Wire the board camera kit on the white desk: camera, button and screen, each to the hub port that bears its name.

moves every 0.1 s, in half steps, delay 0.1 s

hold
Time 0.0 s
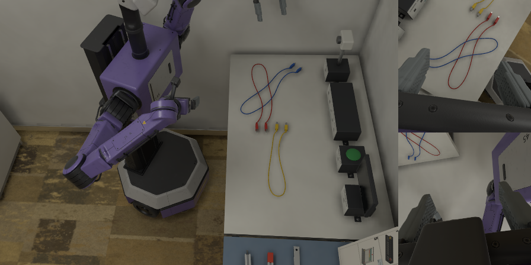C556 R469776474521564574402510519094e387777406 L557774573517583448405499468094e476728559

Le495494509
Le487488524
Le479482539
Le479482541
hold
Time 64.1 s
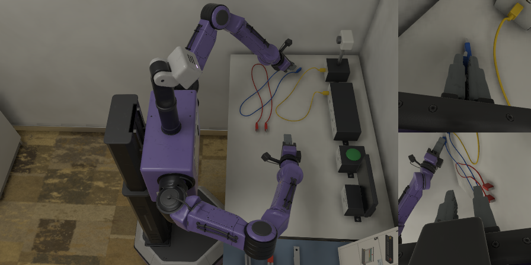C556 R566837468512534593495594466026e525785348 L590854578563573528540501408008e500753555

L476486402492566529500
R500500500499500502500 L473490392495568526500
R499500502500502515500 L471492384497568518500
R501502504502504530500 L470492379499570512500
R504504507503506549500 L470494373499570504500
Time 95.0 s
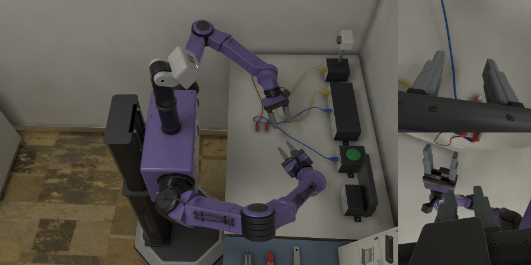C556 R561829454473534590417539460026e524768354 L564845491525574437407501464056e485791575

R499498533485530552500 L432520549505568504500
R500498529487526546500 L447522539505560504500
R500498521490522537500 L463524527505546504500
R499498516492516527500 L476524518504532501500
R499500510495510517500 L485518510
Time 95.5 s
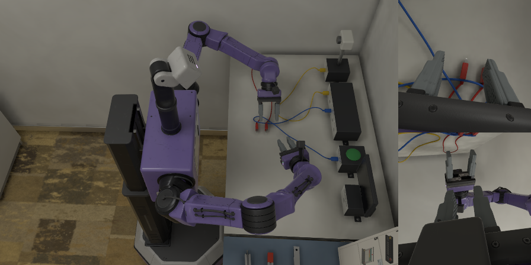C556 R561828460479535591403504476026e524764359 L552850500496576435400500506056e482793575

hold
hold
hold
hold
L502522499502498501469
L505542497502496501500
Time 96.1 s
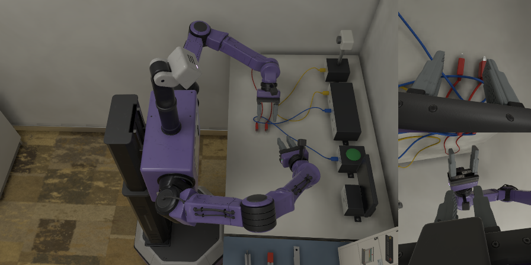C556 R561828461479535591402500478026e524764359 L551851500494576436400500510050e482793575

L505556497
L502556499500496500494
L502542501
L499528502
hold
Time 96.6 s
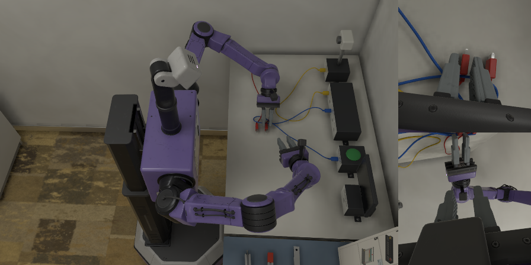C556 R561828461479535591402500478026e524764359 L551860500495577436400500508019e485793575

hold
hold
L501502498500500500491
L499502498500500500491
L499502498500500500491
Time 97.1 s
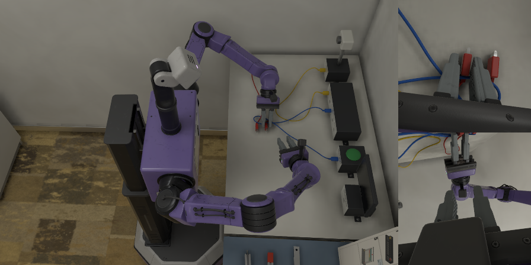C556 R561828461479535591402500478026e524764359 L551862500495577436400500507017e485793575

L498502499500500500495
L500502500500500500495
L500502500500500500495
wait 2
L502468494496496501500
R499504504 L501436488487490501500
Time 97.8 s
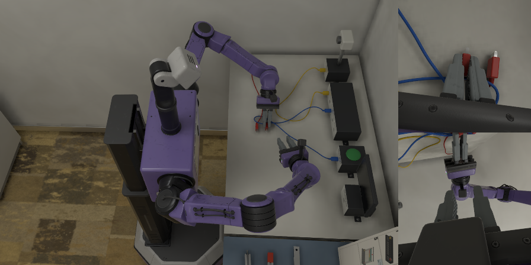C556 R561828461479535591402500478026e524764359 L551862500495577436400500507010e485793575

R495524524502500501500 L508418471475478501500
R489548547 L511424455463468500500
R485566568 L513444446457466498500
R483568580 L517462449458466494500
R483556574 L514472458464472494500
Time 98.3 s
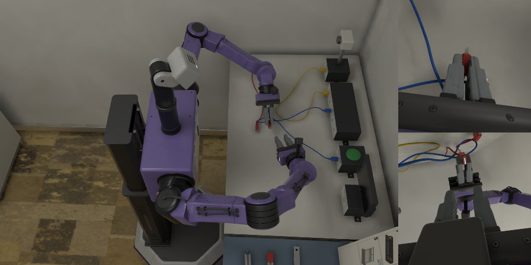C556 R559836469479534592403500478026e527768363 L553849493507563422400500491010e479794576

R484538562500502500500 L509478469474478495500
R488522540 L505484481484486498500
hold
L501498496496496499500
hold
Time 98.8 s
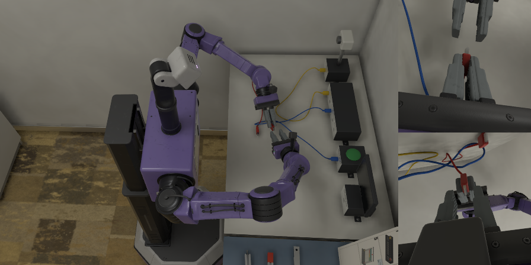C556 R557842479479534592402500478026e531774371 L555845488518551416402500479010e476796576

L500500500
hold
R497504510500500500496
R492510529
R489512538500500500490
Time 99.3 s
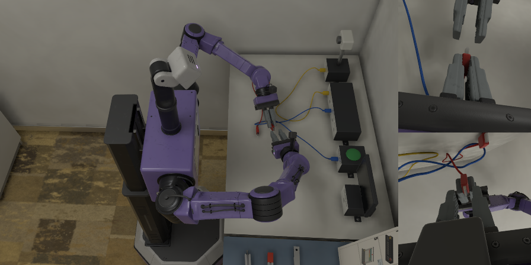C556 R557843480480534592402500478022e531775372 L555845488519550416402500478010e475796576

R490510535
R494506521
R497502510500500500500
hold
hold
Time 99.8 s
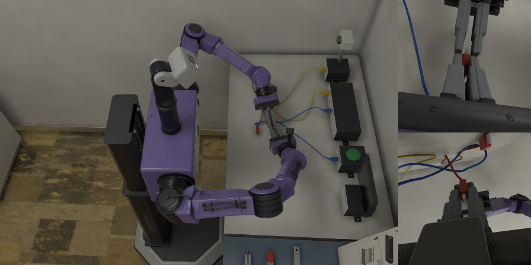C556 R555844485479534592402500478013e532777375 L555845488519550416402500478010e475796576

R500500500500500500487
hold
hold
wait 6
R498500499500500500516
hold
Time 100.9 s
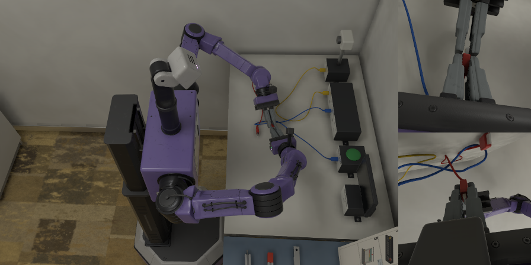C556 R556844485480534592402500478010e532777375 L555845488519550416402500478010e475796576

hold
hold
R503496490
R508490473
R509488463
R507492467
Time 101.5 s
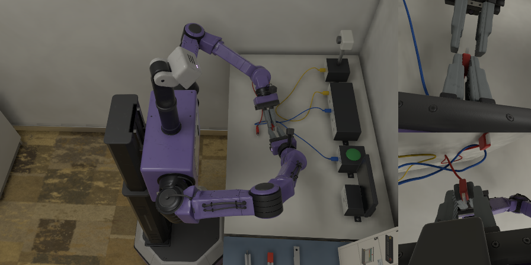C556 R556844483480534592402500478026e532776374 L555845488519550416402500478010e475796576

R504498478500498500500
R501500490
hold
R501500498
R501500498
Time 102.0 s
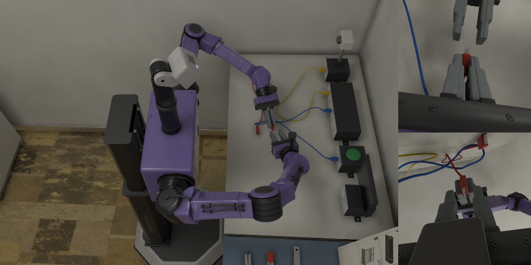C556 R557843479479534592403500478026e531775371 L555845488519550416402500478010e475796576

hold
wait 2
R499500502500500500497
R495504517
R493506533500502500500
R491508537
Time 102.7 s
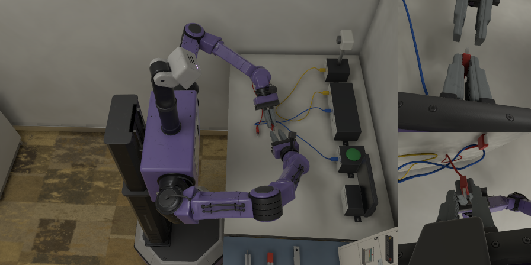C556 R556843481479534592403500478023e531776373 L555845488519550416402500478010e475796576

R494506527
R498502514
R498500506
R499500502
R499500502500500500477
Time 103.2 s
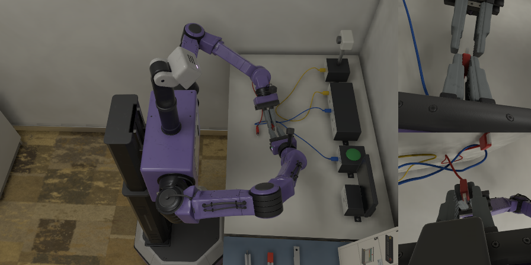C556 R556844484480534592402500478023e532777375 L555845488519550416402500478010e475796576

hold
hold
hold
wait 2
L500500500500500500528
hold
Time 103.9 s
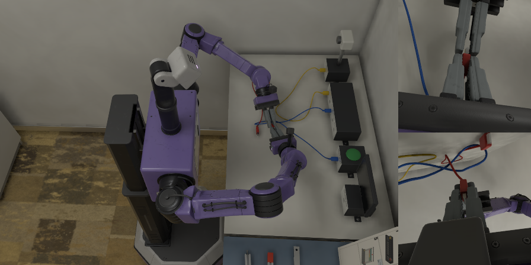C556 R556844485480534592402500478010e532777375 L555845488519550416402500478021e475796576

hold
hold
R501500498504492478500 L498500499496500499500
R500500500515478442500e502508494 L499498498490500497500
R498500499523464405500 L500498500486500498500
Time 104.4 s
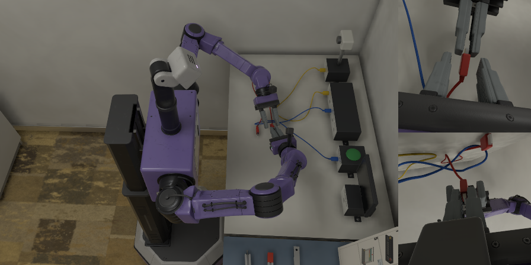C556 R556844485480534592403506476010e532777375 L555845488519549415402500478038e475796577

R498500499527456383500 L500498500482500497500
R500500500529454375500 L500498500482500497500
R501500498531452371500 L500498500481500495500
R500500500531452371500 L500498500481500495500
R501498498531452370500 L500498500481500495500
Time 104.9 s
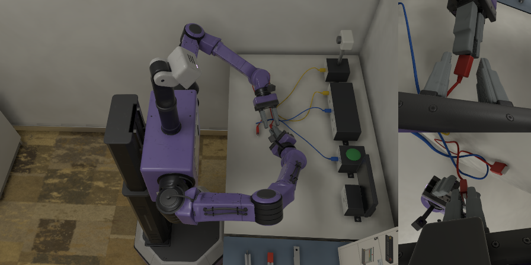C556 R556844485479534592457581460010e532783370 L555845488520537409402500478038e475797577

R500498500527460391500 L500498500485500496500
R501500498518474430500
R500500500 L500500500494500498500
hold
hold
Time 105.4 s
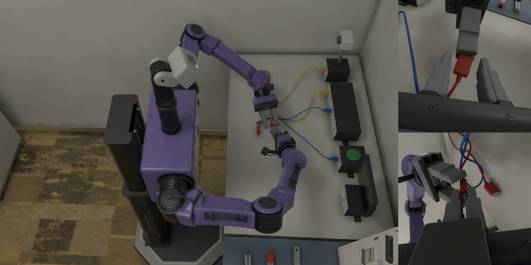C556 R556844484479534592507594467010e532787368 L555844488521530407402500478038e475797576

hold
hold
hold
hold
hold
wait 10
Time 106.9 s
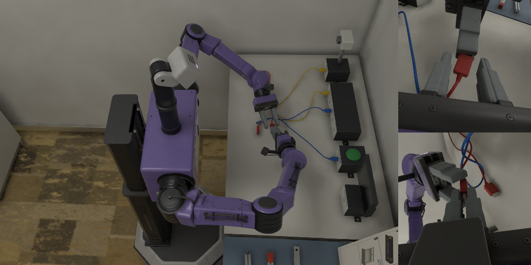C556 R556844485479534592507594467010e532787368 L555845488521530407402500478038e475797576

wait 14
L500498500500512500500
L502498501500522500495
L502498501500532500500
L504498499500534500500e560486488
L502498499500526500500
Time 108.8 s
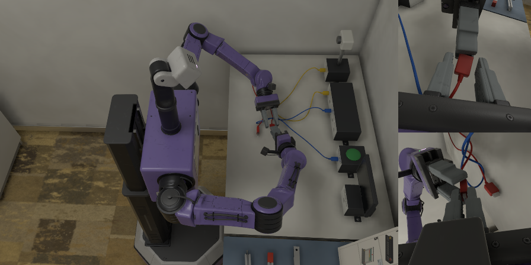C556 R556844485479534592507594467010e532787368 L555844488510530405401500490033e482794575

hold
hold
L500498500500502500493
hold
hold
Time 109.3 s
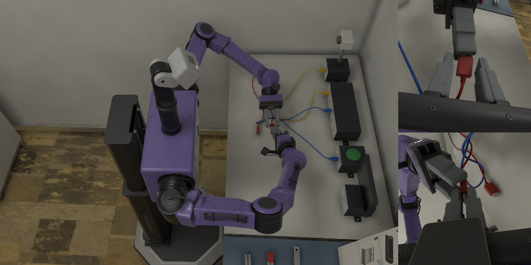C556 R556844485479534592507594467010e532787368 L555844488501530405400500499033e486794574

hold
L498500499500500500474
hold
hold
L500500500
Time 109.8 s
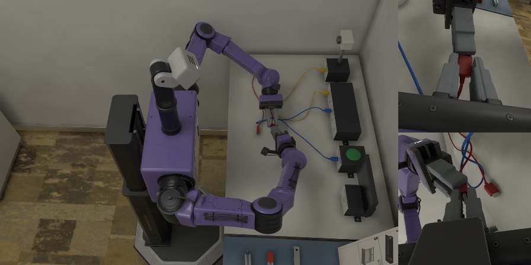C556 R556844485480534592507594467010e532787368 L555844488501530405400500499020e486794574

hold
hold
R498500499500500500516
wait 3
R506490479
R515474442
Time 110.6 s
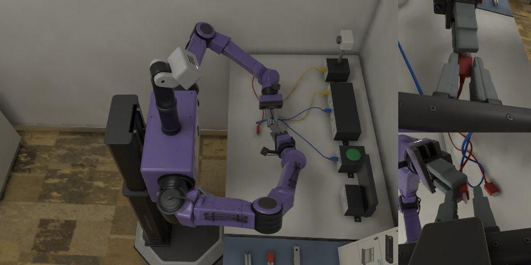C556 R555844485480534592507594467026e532787367 L555844488501530405400500499020e486794574

R520460416 L504498499506494502500
R518456416 L511498499514484502500
R514464437 L518498501526470503500
R505478466 L528500504534458505500
R502490486 L542504506538448507500
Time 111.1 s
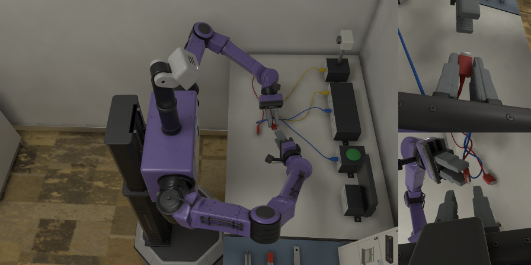C556 R559838472480534592507594467026e529782358 L557844488507536407400499492020e483794575

L552506507539444509500
L563508506537440510500
L569508505534438514500
L577510506527436514500
L585514508523434513500e572464481
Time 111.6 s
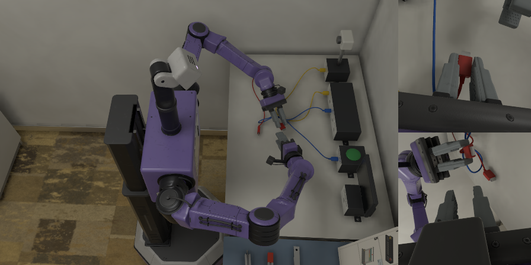C556 R559836470480534592507594467026e528781356 L568846489537562431412499452020e483792575

L592516505516430511500
L598518505510428507500
L601520504504428501500
L605520505501428496500
L603520504496428491500
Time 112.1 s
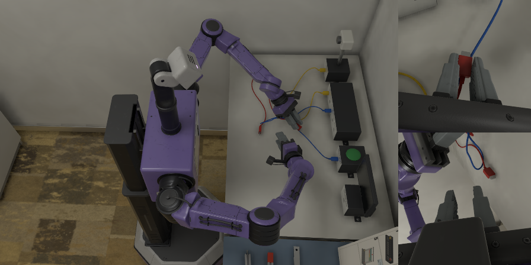C556 R559836470480534592507594467026e529781357 L585850490556571457439500420020e497787570

L601520504494428484500
L595518504495434482500
L582516503495442480500
L570516501496456484500
L560516501499472489500
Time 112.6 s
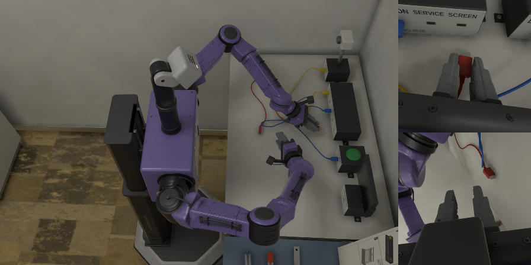C556 R559836470480534592507594467026e529781357 L605854491577563488484501401020e516788557

L548514501
L529510500
hold
hold
hold
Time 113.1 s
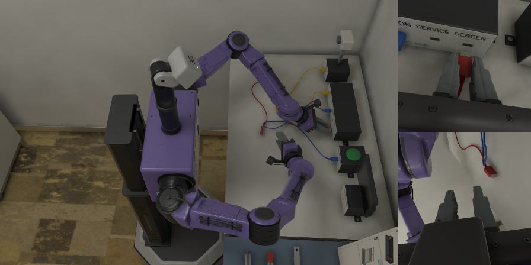C556 R559836470480534592507594467026e529781357 L613856491579560495493501400020e520790553

hold
L506500500
L513498499498502499500
L517498499
L515498498
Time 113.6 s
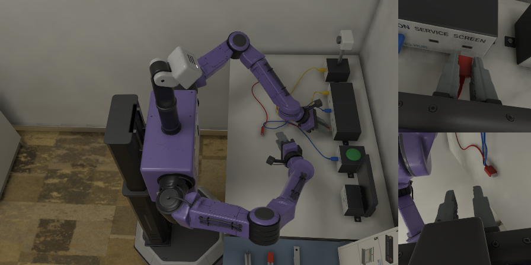C556 R559836470480534592507594467026e529781356 L614856490579560494492500400020e521790553

L513500499
L513500499
L515500500
L517498499
L521500500
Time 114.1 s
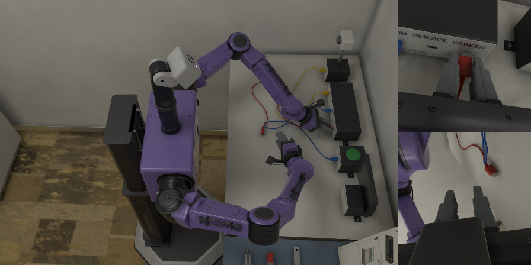C556 R558836470480534592507594467026e529781357 L616856490579561493492500400020e521790552

L523500500
L527500499
L531500501
hold
L518500501
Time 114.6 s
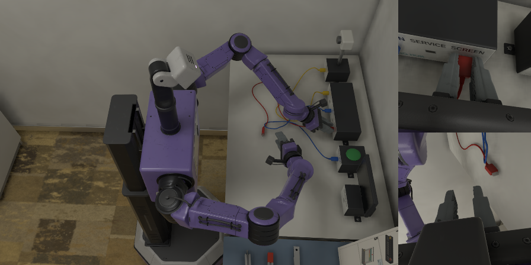C556 R558836470480534592507594467026e528781357 L618856490579562494492500400020e523790550

hold
hold
L510500501
L504500501
R504502499 L499500502
L496500501
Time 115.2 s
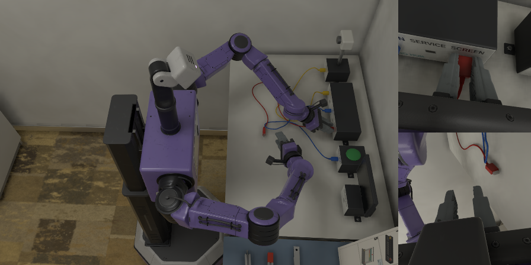C556 R559836470480534592507594467026e528781356 L618856490579561494492500400020e523790550

hold
hold
hold
hold
L496500501500500500515
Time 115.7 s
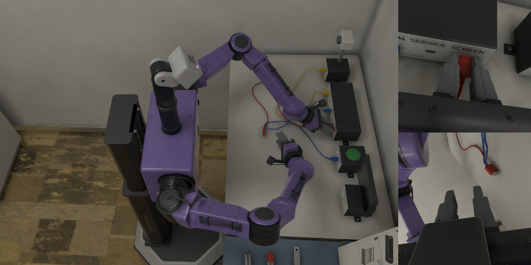C556 R559836470480534592507594467026e529781356 L618856490580560494492500400020e522790551

hold
hold
hold
L485488502
L458468502
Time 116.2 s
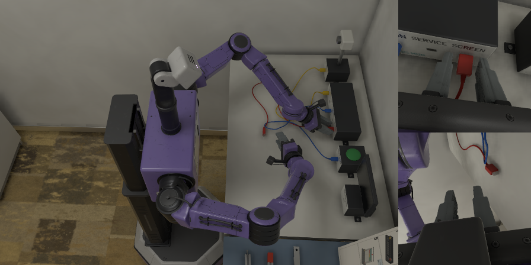C556 R559836470480534592507594467026e529781356 L617856490580560494492500400035e522790551

L428450504499512502521
L408442503501532504500
L396442501502552507500e398488581
L388448499502566507500e381494582
L384452498501572504500
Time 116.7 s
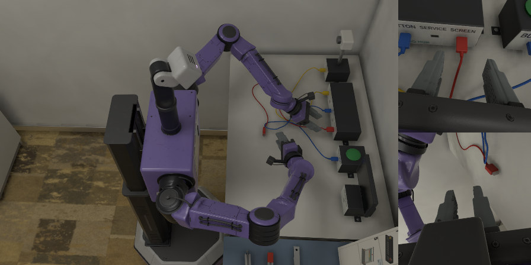C556 R559836470480534592507594467026e529781356 L602846491576562481475500403056e511786561

L380458499501574504500
L380464499501574504500
L380470499501576504500
L384478498499576504500
L386486499499578504500
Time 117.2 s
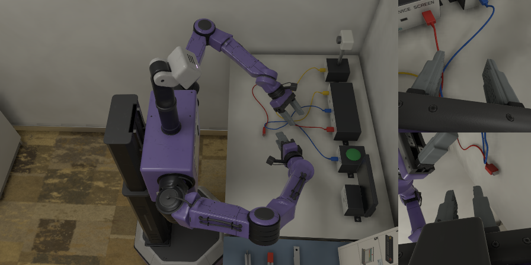C556 R559836470480534592507594467026e529781356 L578839492556566449432501427056e487789574

L390496500501578504500
L396504501501578502500
L404516502501578502500
L414526502501576502500
L428536504503572503500
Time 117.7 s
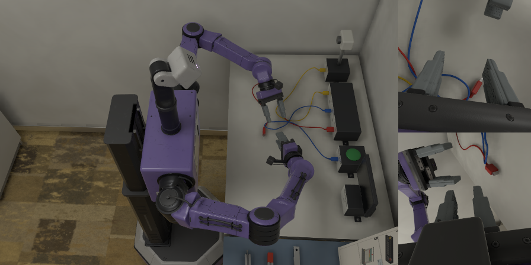C556 R559836470480534592507594467026e529781356 L558840493522568430405500470056e475795577

L445542505504566501500
L462544504504554501500
L474546503502536501500
L485540502
hold
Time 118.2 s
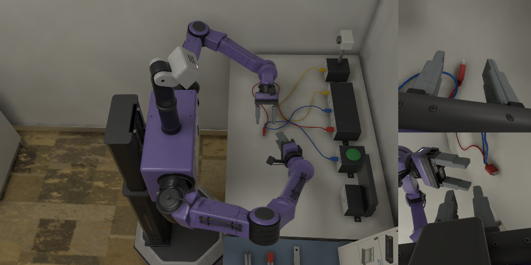C556 R559836470480534592507594467026e529781356 L548849494495569428400500508056e481793576

L498512501500504500500
L498504499
hold
hold
L500512494500498500465
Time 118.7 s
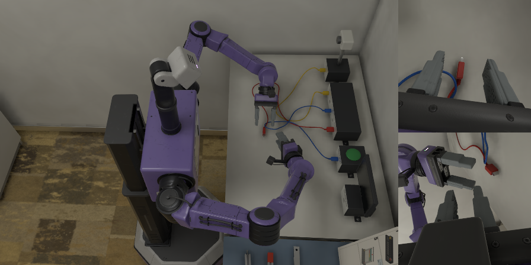C556 R559836470480534592507594467026e529781356 L548851494493569428401500510056e482792575

L501526488
L501536488
L502538492500498500500
L501538502
L501540511
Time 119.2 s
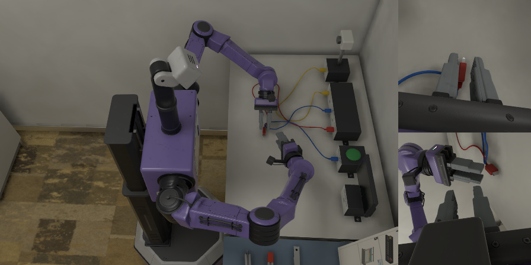C556 R559836470480534592507594467026e529781356 L548856492493569428400500509021e484792575

L501532511
L500524506
L502512501500500500497
hold
hold
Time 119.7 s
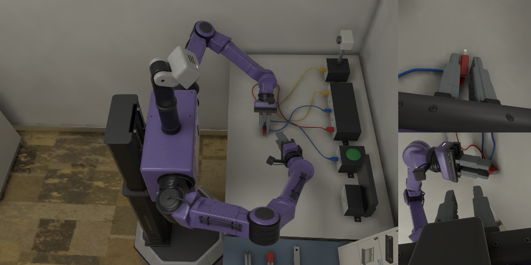C556 R559836470480534592507594467026e529781356 L548862494493569428400500509018e486792574

L499500502500500500482
hold
hold
L500500500
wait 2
R504502487496502513500 L502480494506498500500
R508504473491506531500 L506460487515494498500
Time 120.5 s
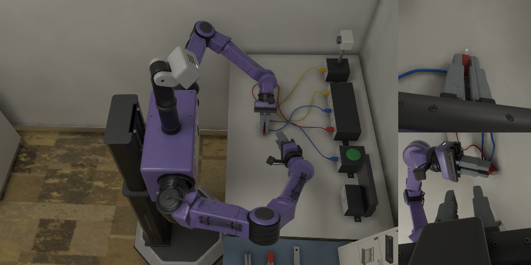C556 R559836470480534592507594467026e529781356 L548862494493569428400500509010e486792574

R515504454487508546500 L509452477532488499500
R519504441484510558500 L514456466544480498500
R524504430482512563500 L519464447554474501500
R526504424479514567500 L527470427552468500500e598434455
R526506422479514567500 L534476402537462500500e613430439
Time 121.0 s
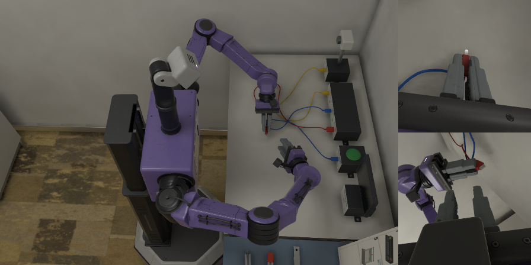C556 R561837461474534590477589460026e528778356 L550854489499583444400499500010e489788573

R527506420477512566500 L539482378515460500500
R527506420477512566500 L538486367487460496500
R526504422475512566500 L538488367463464490500
R523506427473512565500 L535486379449470483500
R521506435471512565500 L530484394440474479500
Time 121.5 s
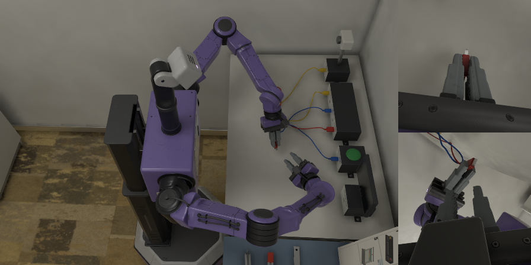C556 R567838445467534588437561452026e527777354 L557851466513588454403500474010e510778561

R516508442471512565500 L528482408438478478500
R514508450470512562500 L525480420438480476500
R509508461471512556500 L519480433442484477500
R505508474476510549500 L513480446448486479500
R496512493482508534500 L509482461459490482500
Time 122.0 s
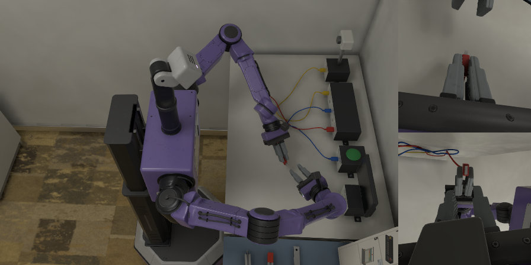C556 R570840434459535584415519451026e528778356 L563847447533561428409501459010e513787560

R490516507490504522500 L509486476469490485500
R491512510495502511500 L507490490
R494508507 L505496497489496495500
hold
hold
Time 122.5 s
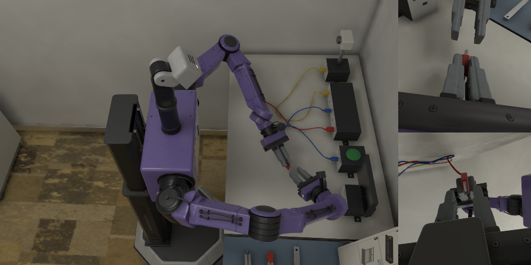C556 R569842433456534583412500453026e529779358 L565845442542541419411500454010e511802562

hold
L500500500
R495504509500500500496
R485514525500502500500
R480518532500502500492
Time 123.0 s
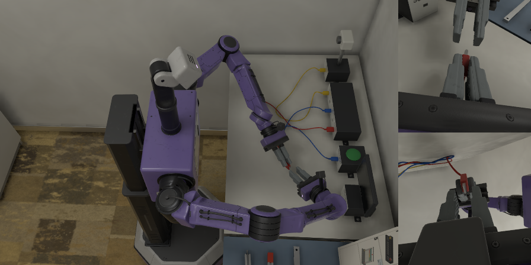C556 R569843435456534583411500454022e529779358 L565845442542541419411500454010e511802562

R482514528
R489508518
hold
hold
hold
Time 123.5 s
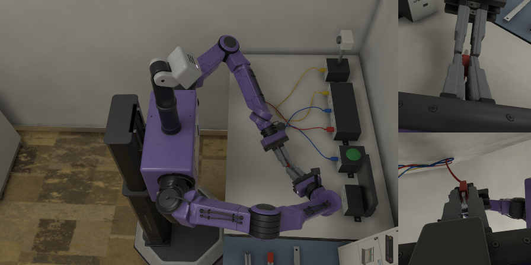C556 R566845439457534583411500454014e529779359 L565845442542541419411500454010e511802562

R500500500500500500486
hold
R500500500
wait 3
L500500500500500500528
hold
